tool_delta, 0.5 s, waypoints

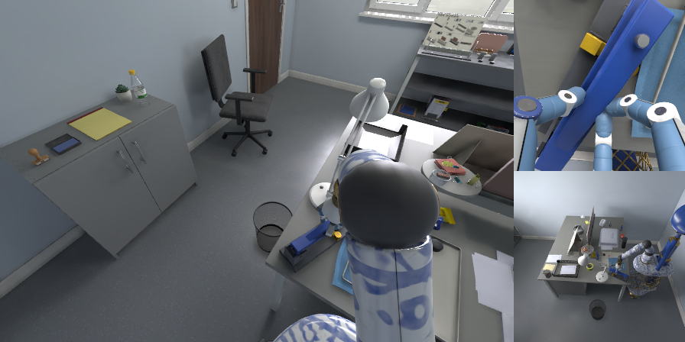R 244 658 381, 0 100 5, 55 4 -83, 18, tips 0 -24 147, 8 11 142, -8 10 141. Base. Head 31 46. Camera 764, 0 72 70, 100 0 0

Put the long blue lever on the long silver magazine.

R492499503500502500485t500515494i498493498m503493497 B500500500
